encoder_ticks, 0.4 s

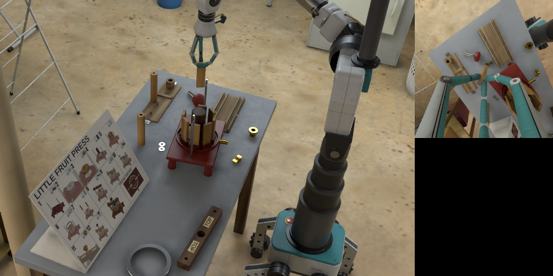R joints 114 32 -100 88 -76 93 118, 546 -92 244, 3 -6 -100, -45 89 -7, 5, tips 0 -15 199, 4 3 198, -6 4 198. Torso joints 336. Base. Camera 119 1560 1378, 17 -73 -66, -96 -28 7
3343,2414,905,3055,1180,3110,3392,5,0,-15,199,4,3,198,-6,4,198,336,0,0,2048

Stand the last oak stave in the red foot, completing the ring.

3363,2237,964,2954,1219,3146,3270,0,0,-2,195,-7,-4,193,4,-2,194,336,0,0,2048
